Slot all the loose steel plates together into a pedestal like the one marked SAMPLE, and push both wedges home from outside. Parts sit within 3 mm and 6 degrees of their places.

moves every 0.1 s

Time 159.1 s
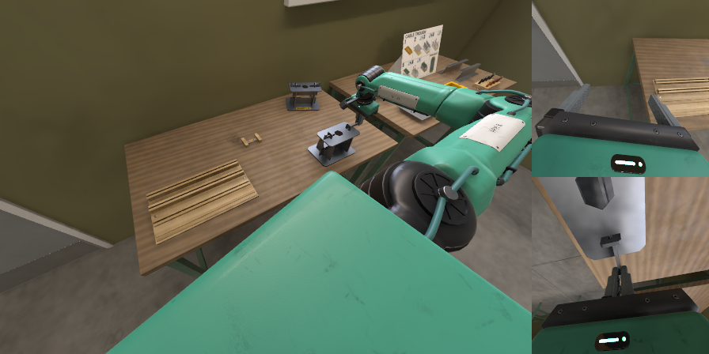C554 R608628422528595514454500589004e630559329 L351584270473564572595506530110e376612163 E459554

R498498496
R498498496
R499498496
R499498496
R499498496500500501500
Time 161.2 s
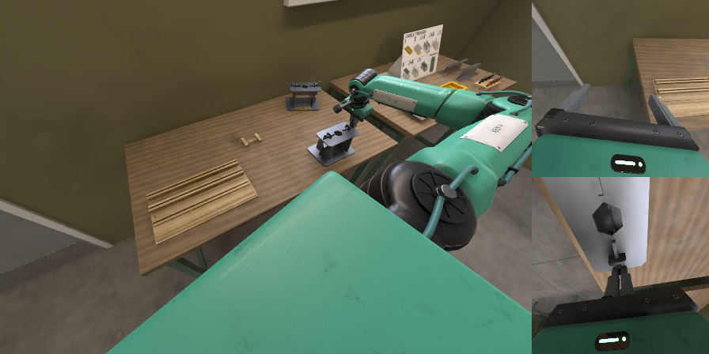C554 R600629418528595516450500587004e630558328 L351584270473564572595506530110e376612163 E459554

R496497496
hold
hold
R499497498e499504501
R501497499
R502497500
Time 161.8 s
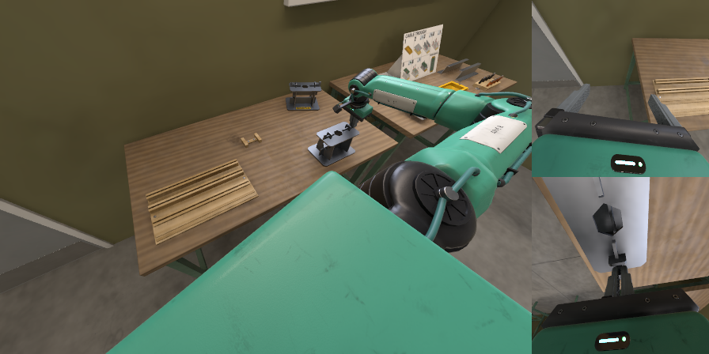C554 R600628418528595515450500587004e630559328 L351584270473564572595506530110e376612163 E459554

R502497500
hold
hold
hold
R499497499500500500518
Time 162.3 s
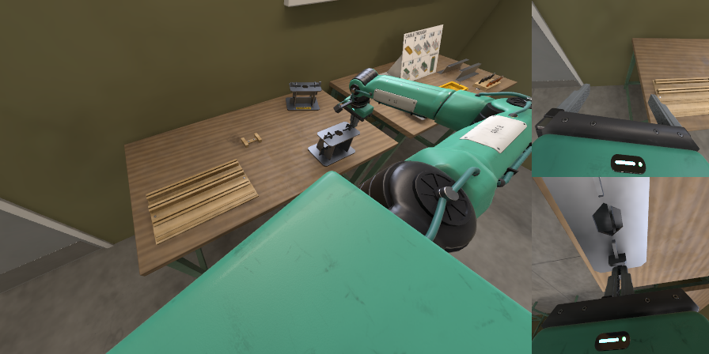C554 R601628418527595515450500587007e631559328 L351584270473564572595506530110e376612163 E459554

hold
R500498498
hold
hold
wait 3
R501499498
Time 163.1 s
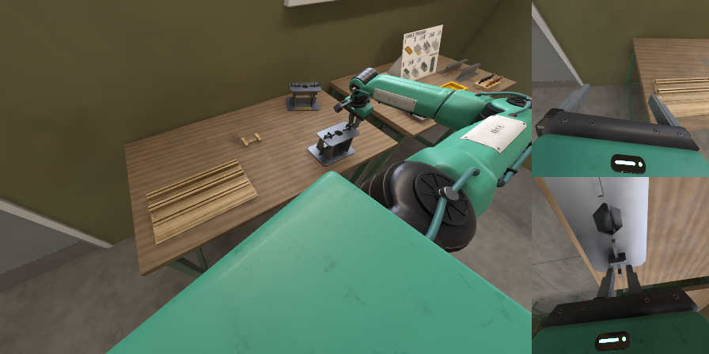C554 R601628418527595515450500587022e631559329 L351584270473564572595506530110e376612164 E459554

hold
hold
hold
R500494499
R500487499
R500477498
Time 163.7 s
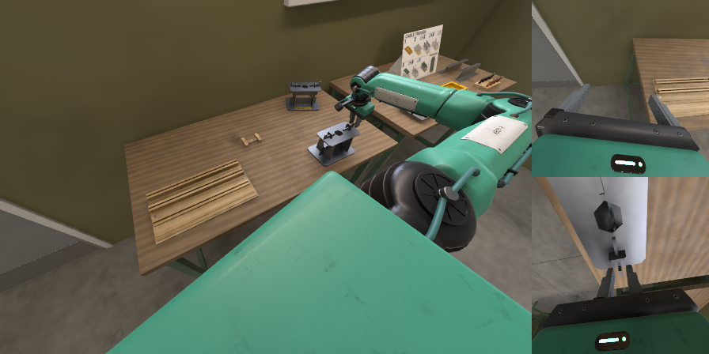C554 R601626418527595515450500587022e631559328 L351584270473564572595506530110e376612163 E459554

R498468497500500501540
R489463492499500502540
R479463486498500503540e499503501
R469467481497500505530e498504503
R464473478497500507500
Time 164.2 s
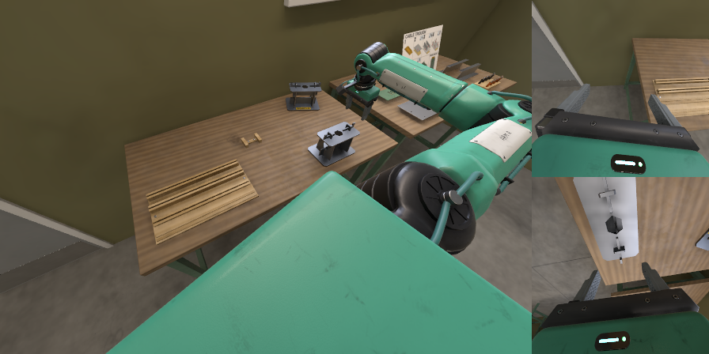C554 R593608413522597513450500587079e631560327 L351584270473564572595506530110e376612164 E459554

R462476477496500507500
R462477477496500506500
R465479479496499506500
R471482482497499505500
R480487487498500504500
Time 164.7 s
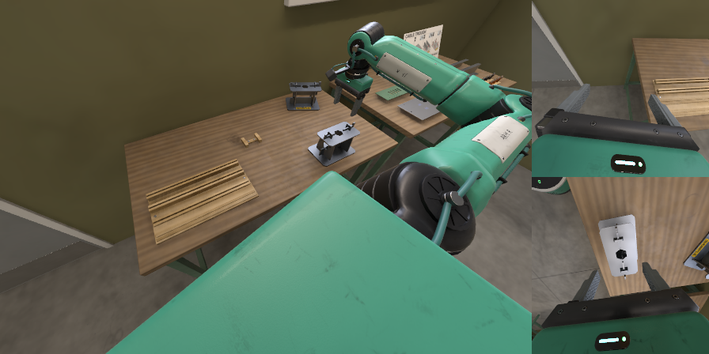C554 R574596402511599507449499586079e630559330 L351584270473564572595506530110e376612164 E459554

R488492491498501503500
R494496495
hold
hold
hold
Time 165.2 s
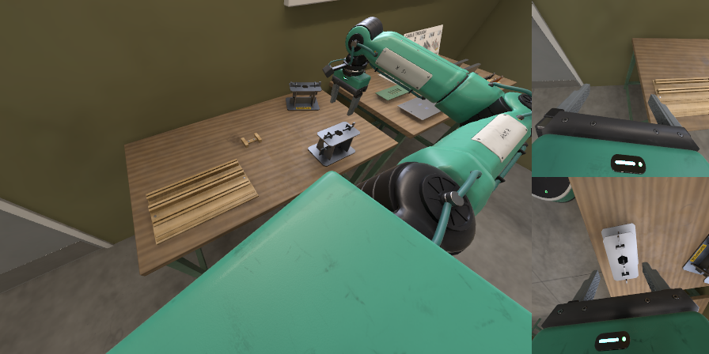C554 R571594400509599505450500587079e629559331 L351584270473564572595506530110e376612164 E459554

hold
hold
hold
hold
hold
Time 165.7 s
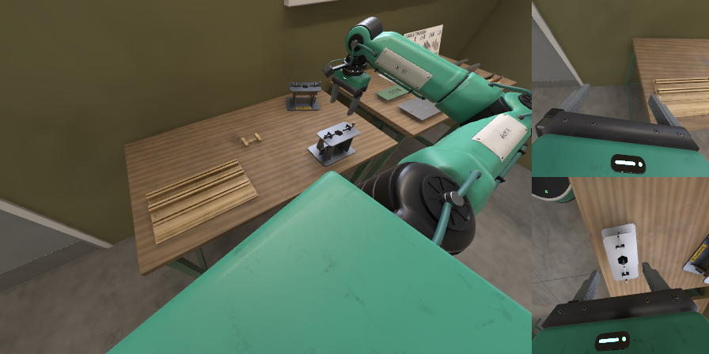C554 R571594400509599505450500587079e629559331 L351584270473564572595506530110e376612164 E459554

done
